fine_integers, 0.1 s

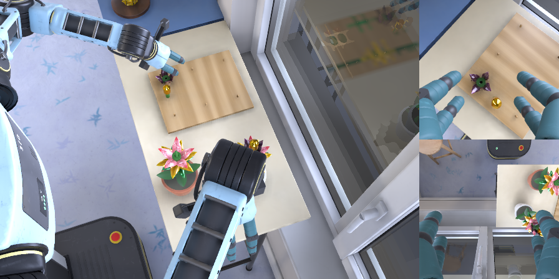R 439 -202 456, 0 0 -100, 0 100 0, 112, tips 19 -66 131, 19 66 131, -19 66 131, -19 -66 131. L 468 360 147, 37 27 -89, 62 -78 2, 68, tips 19 42 131, 19 -42 131, -19 -41 131, -19 42 131. Base. Camera 329 -411 1263, 14 40 -90, 95 -32 0
43888,-20158,45593,-5,-31400,1,11170,1857,-6586,13115,1857,6570,13121,-1857,6570,13121,-1857,-6570,13121,46771,35984,14746,-27617,-9662,-6722,6761,1857,4183,13121,1857,-4198,13125,-1857,-4131,13091,-1857,4175,13123,0,0,0

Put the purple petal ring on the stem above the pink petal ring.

43886,-20166,45589,-7,-31406,-4,11170,1857,-6583,13116,1857,6567,13123,-1857,6567,13122,-1857,-6567,13122,46976,38370,10572,-26367,-11709,-6351,6721,1857,4167,13121,1857,-4169,13125,-1857,-4163,13091,-1857,4239,13117,-7,-1,-1
